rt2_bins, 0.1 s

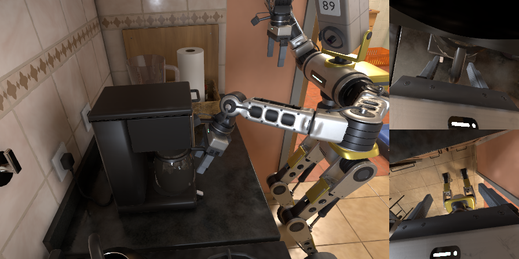R 280 -23 304, 0 0 -100, 0 -100 0, 110. L 596 306 111, 46 0 -89, 1 -100 0, 66. Camera 631 908 610, -3 -84 -54, -100 7 -4

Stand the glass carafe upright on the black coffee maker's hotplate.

0 128 128 128 128 128 128 0 123 128 138 128 128 128 102
